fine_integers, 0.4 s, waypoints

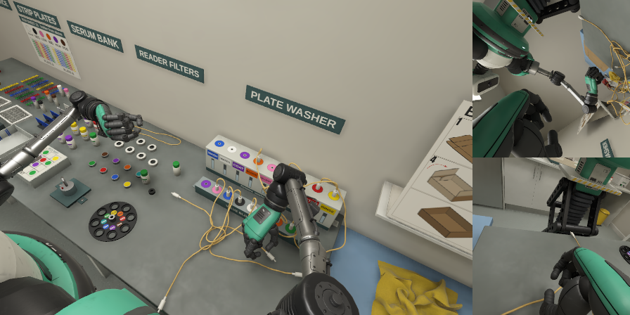R 409 -243 80, -14 -27 -95, -88 47 0, 8, tips 17 30 106, 18 62 108, 6 43 74, -10 40 66, -22 39 59. L 463 189 277, 54 -84 10, 84 54 0, 6, tips 17 -32 106, 18 -62 108, 6 -44 74, -10 -40 66, -21 -39 59. Base. Camera 77 -306 754, 63 32 -70, 51 -86 7
40946,-24261,8030,14772,-24632,2341,808,1719,2960,10632,1788,6186,10771,619,4349,7358,-982,4000,6620,-2152,3885,5936,46344,18853,27741,7278,13409,-8056,594,1747,-3176,10615,1793,-6186,10761,631,-4356,7408,-981,-3989,6632,-2148,-3866,5937,0,0,0

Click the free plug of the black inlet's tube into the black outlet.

44199,-23946,4778,18770,-20055,4504,630,1798,3084,10602,1779,6221,10694,619,4369,7440,-982,4000,6520,-2196,3852,5921,46351,18798,27746,7341,13426,-8032,587,1750,-3170,10616,1820,-6202,10747,588,-4371,7319,-990,-3949,6606,-2106,-3889,5870,-7,31,9
